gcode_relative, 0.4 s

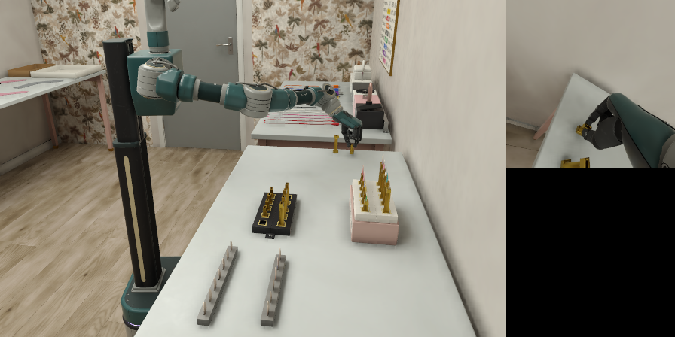R 763 -13 45, 7 -3 -100, 92 -38 8, 0, tips 15 36 125, 16 57 126, 6 44 71, -10 41 63, -21 40 57. Base. Camera 414 -1519 579, -2 92 -39, 100 1 -2

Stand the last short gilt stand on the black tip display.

G91 G1 X-54.4 Y-84.7 Z23.5 A0.2 B0.5 C1.5 S0.0
